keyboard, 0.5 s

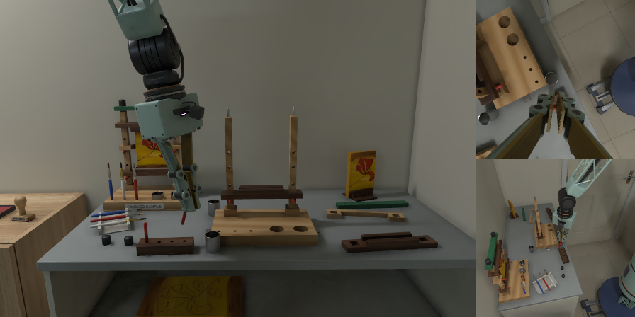R -117 277 761, 16 99 1, -58 10 -81, 6. Base. Camera 402, 0 23 97, 100 2 0

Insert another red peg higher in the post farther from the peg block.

> d42 r10 w2 i11 e12 j12 x6
